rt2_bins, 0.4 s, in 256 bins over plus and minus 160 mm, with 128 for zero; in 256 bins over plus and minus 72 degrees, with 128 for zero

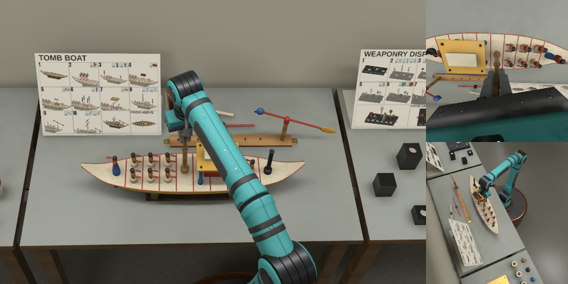R 446 118 274, 0 0 -100, -9 100 0, 11. Camera -588 331 1696, 57 -17 -81, -22 -97 5

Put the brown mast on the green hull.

0 128 128 121 128 128 128 254
